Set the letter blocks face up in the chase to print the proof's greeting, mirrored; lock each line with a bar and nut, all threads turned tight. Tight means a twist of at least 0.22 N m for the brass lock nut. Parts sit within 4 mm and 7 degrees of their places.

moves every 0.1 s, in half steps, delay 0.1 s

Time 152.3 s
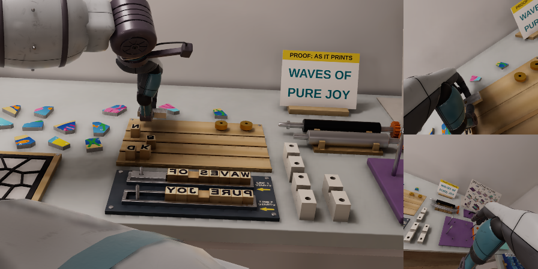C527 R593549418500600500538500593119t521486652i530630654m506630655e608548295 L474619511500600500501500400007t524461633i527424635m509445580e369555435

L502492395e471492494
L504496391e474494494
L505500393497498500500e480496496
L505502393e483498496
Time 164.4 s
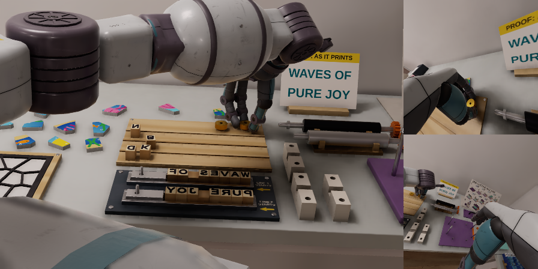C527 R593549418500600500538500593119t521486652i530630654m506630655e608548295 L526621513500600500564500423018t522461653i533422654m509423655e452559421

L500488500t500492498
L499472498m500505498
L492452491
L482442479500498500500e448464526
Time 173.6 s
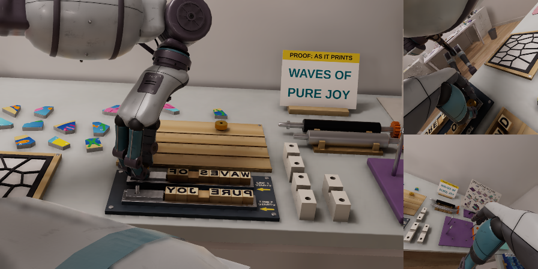C527 R594549418500600500538500593119t521486652i530630654m506630655e608548295 L476617456501600500537500593015t522461653i534425654m508426654e390549437

hold
Lt499485495m500504498
L500498497498496501500t499493498i500502499m500502499
L499498498498492501500t499500500i500499500m500500501
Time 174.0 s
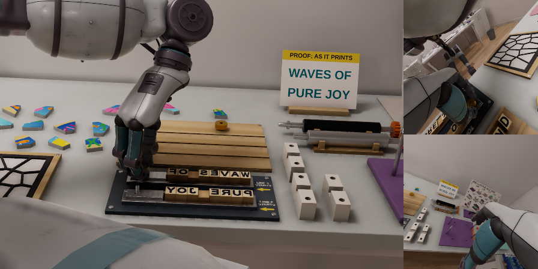C527 R593549418500600500538500593119t521486652i530630654m506630655e608548295 L476617456501600501539499592015t522461653i534425654m508426654e391549437

L499498498500480500500t500501500m500499500e483496499
L499498498500464500500i500499500
L502498499500440500500i500499500m500499500e456500498
L500500500499420498500t501500500i500498500m500498500
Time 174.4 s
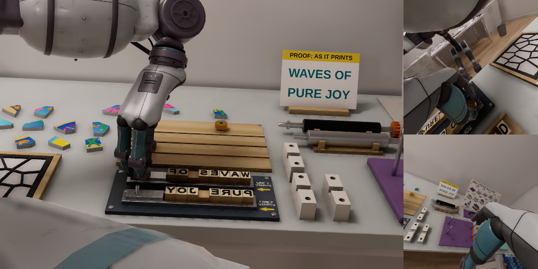C527 R593549418500600500538500593119t521486652i530630654m506630655e608548295 L476617455500600501521500598020t521464653i534423654m508425654e388549437

L500500500499408498500t501504499i500494500m500493500e411506492
L497500500499404498500t501505499i500494500m500493500e403502488
L500498500500402497500t500504500i500496501
L500498500499402496500t500501501e398492479
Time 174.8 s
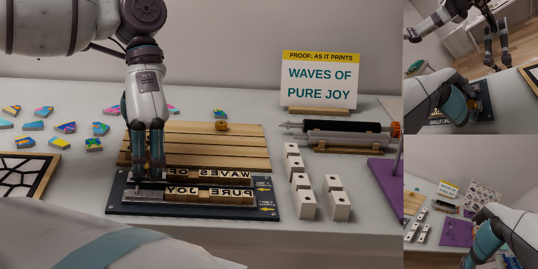C527 R593549418500600500538500593119t521486652i530630654m506630655e608548295 L476617456499600501459499591030t522468652i534417654m508418654e373549436

L499500498499404496500m501499500
L498498501499404496500t500499500e407474472
L498498501499408496500
L500498500499416496500e434456472
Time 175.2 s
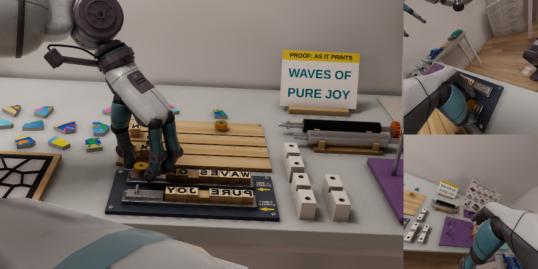C527 R593549418500600500538500593119t521486652i530630654m506630655e608548295 L476617456499600500415499552031t522468653i534416655m509417654e355546431

L499500498500424497500
L500500500500432497500
L500498500502440496500e482440482
L500500500502444499500
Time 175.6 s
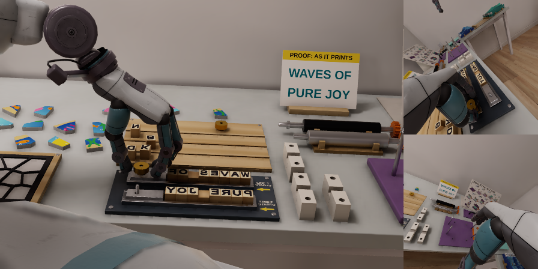C527 R593549418500600500538500593119t521486652i530630654m506630655e608549296 L476617456500600499400500495031t522468653i534416655m509416654e345537427

L499498498502444499500e498466491
L499502498500444500500e493508498
L498502501500446500500e486534502
Re500502503 L498500501500442500500e498538507
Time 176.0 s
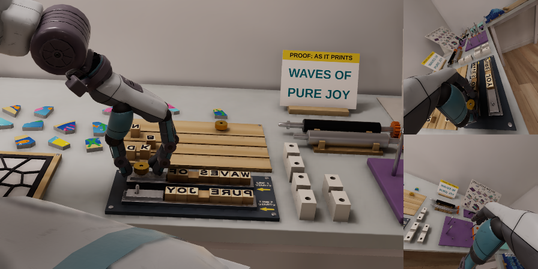C527 R594549418500600500538500593119t521486652i530630654m506630655e608548295 L476617456500600499410500457031t522468653i534416655m509416654e344530425

L501498502503434500500
L503496500503426500500
L503500497503418500500e551496520
L502500499500410500500
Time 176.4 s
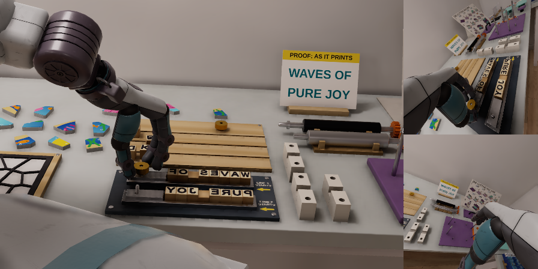C527 R593549418500600500538500593119t521486652i530630654m506630655e608548296 L476617456501600500440500420031t522468653i534416655m509416654e346535426

L500500500500404500500e589490527
L500498500500402503500
L502498499500404503500e607490524
L502502499500404503500i500502500m500501500
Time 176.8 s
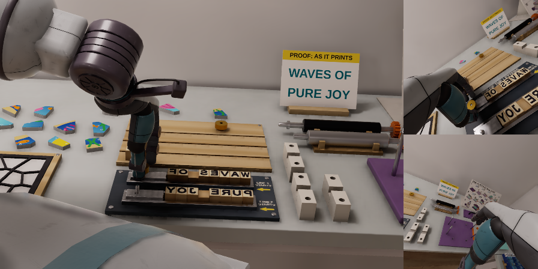C527 R593549418500600500538500593119t521486652i530630654m506630655e608548296 L476616456502600500502500400031t522468653i534416655m509416654e360534431

L502500499500404503500t500496500i500506500m500504500e602504518
L502502499498404504500i500506500m500505500e605498512
L502500499498418504500t500496500i500506499m500505500
L502498499498438504500t500501500i500506500m500505500e559502505
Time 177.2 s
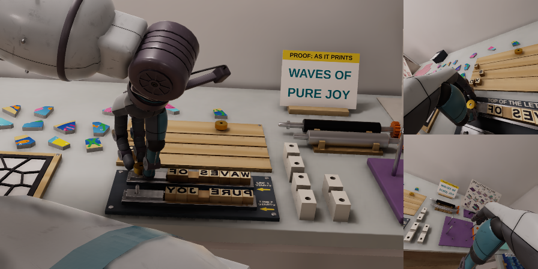C527 R593549418500600500538500593119t521486652i530630654m506630655e608549296 L476617456502600500557499418024t522466653i534421655m509420654e380535435

Re500496497 L499500498498460504500i500505500m500505500
L499500498500476503500i499505500m499500500
L502498499500502503500t500495499i499502499m500502499
L500502497498528501500t501488498i499504498m500505498
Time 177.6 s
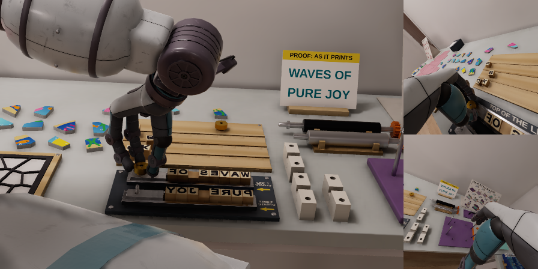C527 R593549418500600500538500593119t521486652i530630654m506630655e608548295 L476616456501600501581500442020t522466653i534427655m509423655e388535436

L502502499498558501500t501482496i498507497m500508497
L500500500500578500500t501486496e435480492
L499500498500588500500i499508497
L499500498500592500500t500486496i499509497e409486486
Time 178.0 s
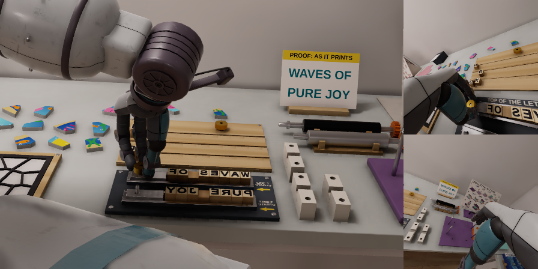C527 R593549418500600500538500593119t521486652i530630654m506630655e608548295 L476617456500600500550500413016t522463653i533427654m509424654e381533435

L499500498500592500500
L497502500502592499500e398502479
L497502500500592497500
L497502500499592498500e404510474
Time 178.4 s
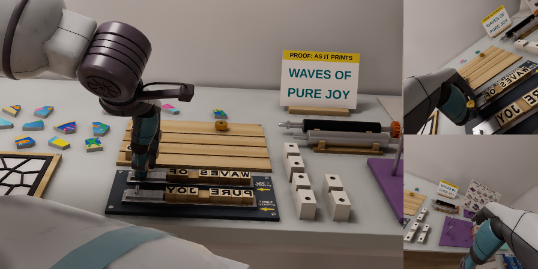C527 R593549418500600500538500593119t521486652i530630654m506630655e608548295 L476617456499600501488501401016t522463653i534428654m509425654e364532432

L497502503499590498500
L497502503499588498500e428504475
L497502503499582498500
L497504503499574498500
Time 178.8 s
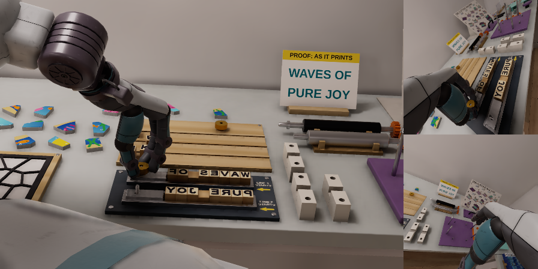C527 R593549418500600500538500593119t521486652i530630654m506630655e608548295 L476617455499600501432500427016t522463653i534427654m509425654e348533427

L497504503499568498500e477504491
L497504503499562498500
L498502504499560498500
L500502503499560498500
